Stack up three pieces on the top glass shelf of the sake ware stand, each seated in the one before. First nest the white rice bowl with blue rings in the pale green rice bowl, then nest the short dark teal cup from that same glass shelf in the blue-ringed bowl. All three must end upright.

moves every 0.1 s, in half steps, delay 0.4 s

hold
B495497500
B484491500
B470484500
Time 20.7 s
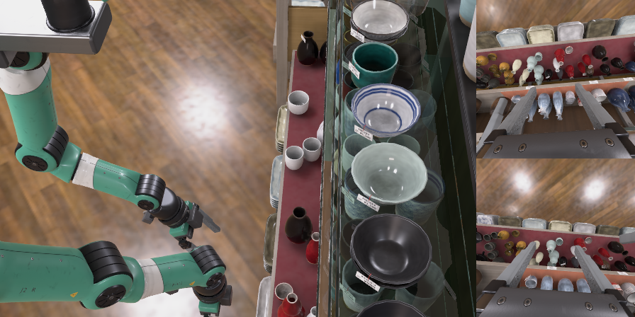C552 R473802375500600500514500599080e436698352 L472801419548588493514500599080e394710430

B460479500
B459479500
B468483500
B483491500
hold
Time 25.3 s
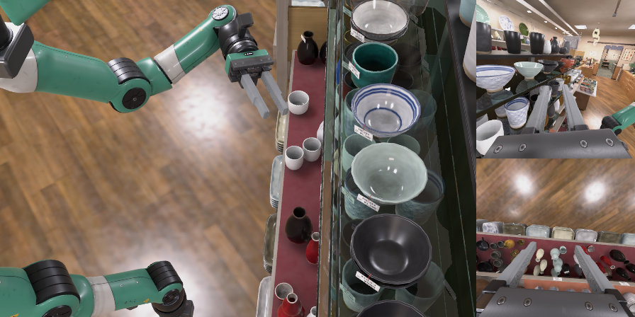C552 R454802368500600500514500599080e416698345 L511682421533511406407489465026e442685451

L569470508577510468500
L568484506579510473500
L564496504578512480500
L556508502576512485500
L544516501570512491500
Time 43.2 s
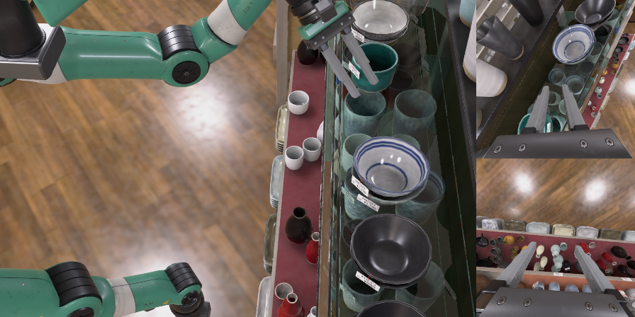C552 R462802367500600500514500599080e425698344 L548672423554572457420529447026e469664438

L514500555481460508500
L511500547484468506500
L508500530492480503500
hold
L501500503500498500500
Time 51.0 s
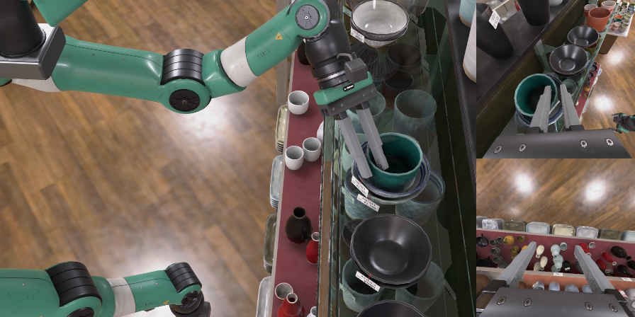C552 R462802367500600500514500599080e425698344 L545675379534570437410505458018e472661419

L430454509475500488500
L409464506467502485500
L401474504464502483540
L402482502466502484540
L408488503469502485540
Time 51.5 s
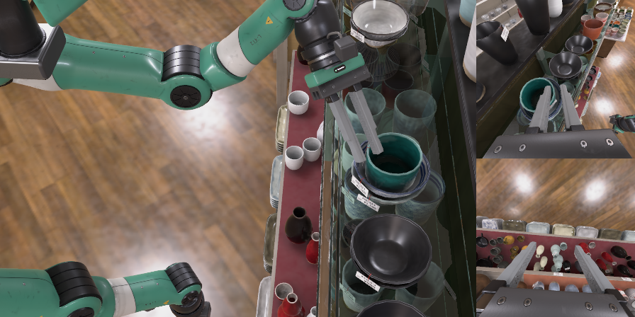C552 R462802367500600500514500599080e425698344 L539665381537564432410506457026e471664422

L421492503476502489500
L437494503482502491500
L460496501
hold
hold
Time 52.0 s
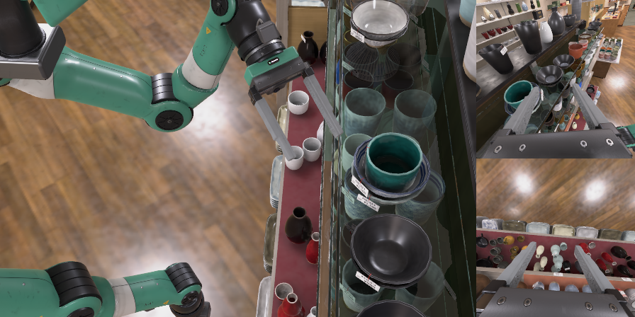C552 R462802367500600500514500599080e425698344 L519660382543541420411507455080e459684428

hold
hold
hold
hold
L500502500
hold
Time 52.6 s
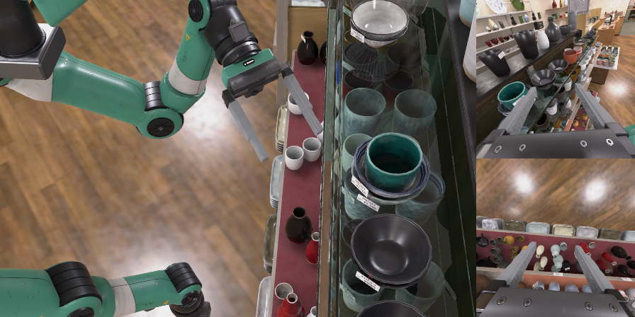C552 R462802367500600500514500599080e425698344 L514660382543537418411506456080e456687429

hold
hold
hold
hold
hold
hold
L502500501
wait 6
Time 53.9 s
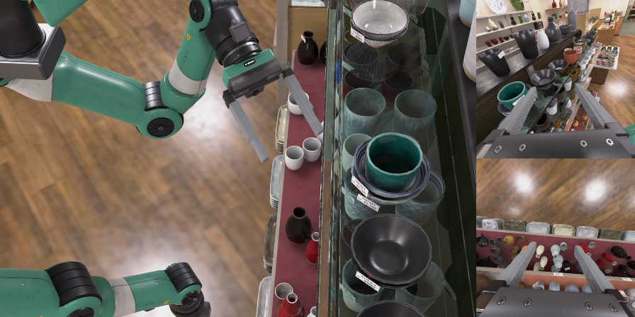C552 R462802367500600500514500599080e425698344 L514660382543537418411506456080e456687429

hold
hold
hold
hold
hold
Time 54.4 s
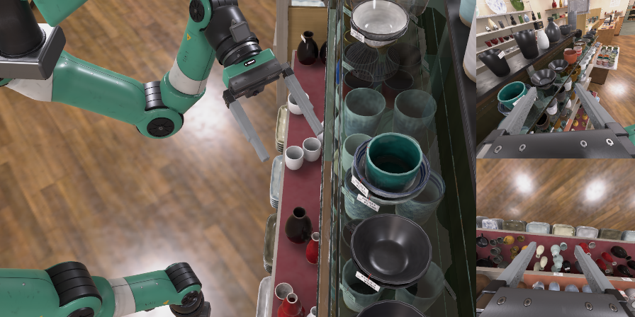C552 R462802367500600500514500599080e425698344 L514660382543537418411506456080e456687429

done
